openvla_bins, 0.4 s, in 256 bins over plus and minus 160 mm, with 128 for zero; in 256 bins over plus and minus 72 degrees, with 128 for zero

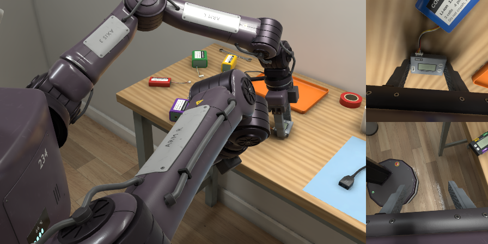R 34 86 785, -31 43 85, 80 -36 48, 76. L 277 8 1075, 24 84 49, 42 -54 73, 61. Camera 668, -2 -81 -59

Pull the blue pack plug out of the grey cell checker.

169 121 182 160 159 166 176 101 150 98 130 186 170 110
